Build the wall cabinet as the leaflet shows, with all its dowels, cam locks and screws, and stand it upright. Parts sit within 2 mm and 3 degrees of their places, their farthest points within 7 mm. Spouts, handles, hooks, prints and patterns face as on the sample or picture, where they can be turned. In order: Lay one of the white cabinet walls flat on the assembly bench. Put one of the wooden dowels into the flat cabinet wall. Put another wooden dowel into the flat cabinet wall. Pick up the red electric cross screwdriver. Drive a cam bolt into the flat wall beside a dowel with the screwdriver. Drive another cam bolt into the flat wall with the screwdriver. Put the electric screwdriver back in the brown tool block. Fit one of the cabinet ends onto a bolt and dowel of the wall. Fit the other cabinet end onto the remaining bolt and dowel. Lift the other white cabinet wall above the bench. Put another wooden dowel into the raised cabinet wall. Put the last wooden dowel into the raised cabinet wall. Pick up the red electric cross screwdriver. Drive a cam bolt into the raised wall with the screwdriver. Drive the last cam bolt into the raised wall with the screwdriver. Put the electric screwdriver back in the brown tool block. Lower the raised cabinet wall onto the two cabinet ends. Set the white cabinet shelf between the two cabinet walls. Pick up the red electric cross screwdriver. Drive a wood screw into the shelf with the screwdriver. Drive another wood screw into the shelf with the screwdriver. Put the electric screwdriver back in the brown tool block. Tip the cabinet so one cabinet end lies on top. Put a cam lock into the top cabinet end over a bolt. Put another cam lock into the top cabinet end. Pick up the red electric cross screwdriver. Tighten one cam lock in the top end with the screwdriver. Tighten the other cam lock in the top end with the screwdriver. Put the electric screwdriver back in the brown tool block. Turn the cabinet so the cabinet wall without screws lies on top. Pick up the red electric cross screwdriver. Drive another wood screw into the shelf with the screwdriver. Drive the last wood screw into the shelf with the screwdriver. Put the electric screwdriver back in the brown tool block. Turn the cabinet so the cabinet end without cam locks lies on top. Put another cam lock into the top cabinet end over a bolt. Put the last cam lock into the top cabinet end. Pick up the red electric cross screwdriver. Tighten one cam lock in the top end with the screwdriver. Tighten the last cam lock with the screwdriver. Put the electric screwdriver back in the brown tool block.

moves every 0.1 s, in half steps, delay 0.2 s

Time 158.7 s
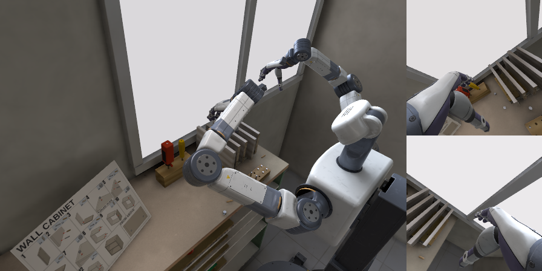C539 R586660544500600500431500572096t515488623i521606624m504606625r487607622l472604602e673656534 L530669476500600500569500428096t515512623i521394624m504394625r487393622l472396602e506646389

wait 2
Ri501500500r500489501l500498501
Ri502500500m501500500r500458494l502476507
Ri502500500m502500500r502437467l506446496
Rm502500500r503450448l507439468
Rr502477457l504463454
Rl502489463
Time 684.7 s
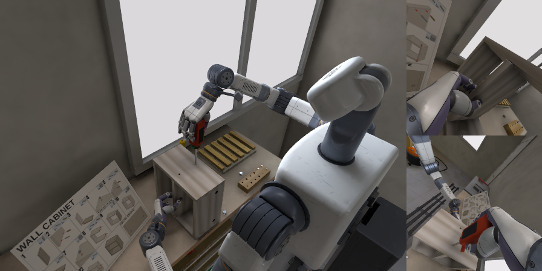C539 R501656437494600494429492430036t513517624i521567626m505569626r488561621l473586610e585648485 L484727424572518567567503426010t519465624i523440626m507440625r490457556l478458551e502702305

hold
hold
R494524505
hold
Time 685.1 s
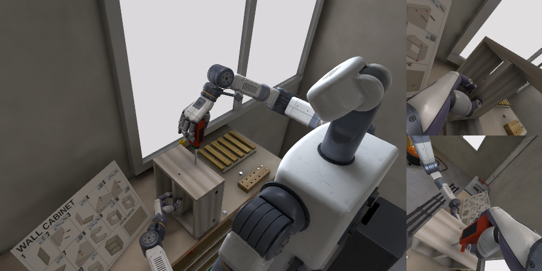C539 R501656437494600494429492430036t512517624i521567626m505569626r488561621l473586610e585648485 L484727424572518567567503426010t519465624i523440626m507440625r490457556l478458551e502702305

hold
R494524505
hold
hold
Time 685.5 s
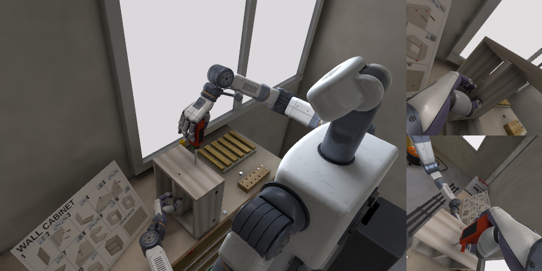C539 R501656437494600494429492430036t512517624i521567626m505569626r488561621l473586610e585648485 L484727424572518567567503426010t519465624i523440626m507440625r490457556l478458551e502702305

hold
hold
hold
hold
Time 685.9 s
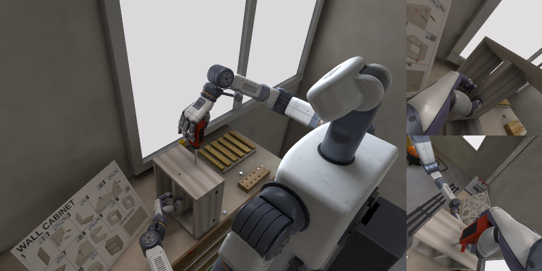C539 R501656437494600494429492430036t512517624i521567626m505569626r488561621l473586610e585648485 L484727424572518567567503426010t519465624i523440626m507440625r490457556l478458551e502702305

hold
hold
hold
hold
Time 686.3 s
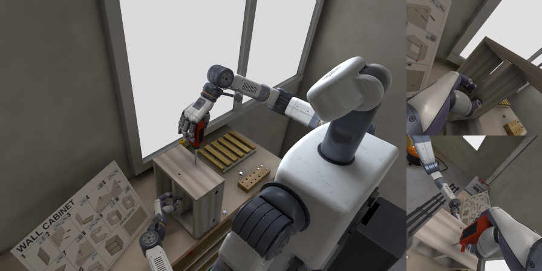C539 R501656437494600494429492430036t512517624i521567626m505569626r488561621l473586610e585648485 L484727424572518567567503426010t519465624i523440626m507440625r490457556l478458551e502702305

R495524507
hold
hold
hold
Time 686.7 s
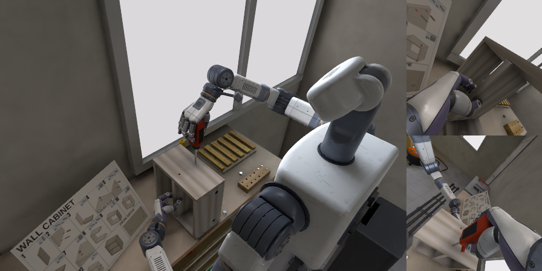C539 R501656437494600494429492430036t512517624i521567626m505569626r488561621l473586610e585648485 L484727424572518567567503426010t519465624i523440626m507440625r490457556l478458551e502702305

hold
hold
hold
hold
